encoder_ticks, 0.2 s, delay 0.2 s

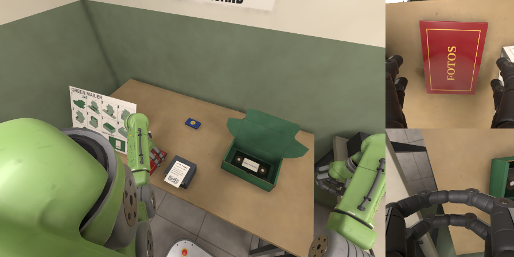R joints 9 5 64 42 58 -145 -36, 560 -269 194, 0 0 -100, 8 100 0, 0, tips 18 -6 127, 18 4 127, -18 5 127, -18 -6 127. L joints 42 -15 52 64 45 -126 -87, 373 464 59, 0 0 -100, -1 100 0, 126, tips 18 74 147, 18 -74 146, -18 -74 147, -18 74 147. Torso joints 757. Base. Camera 100 40 819, 55 33 -77, 51 -86 0
2145,2107,2774,2530,2704,400,1634,0,18,-6,127,18,4,127,-18,5,127,-18,-6,127,2531,1882,2640,2771,2556,612,1058,126,18,74,147,18,-74,146,-18,-74,147,-18,74,147,757,0,0,2048

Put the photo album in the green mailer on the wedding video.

2145,2108,2774,2529,2704,401,1634,0,18,-7,127,18,2,126,-18,3,125,-18,-4,126,2529,1908,2600,2755,2528,657,1027,123,18,72,148,18,-70,148,-18,-71,148,-18,71,148,757,0,0,2048
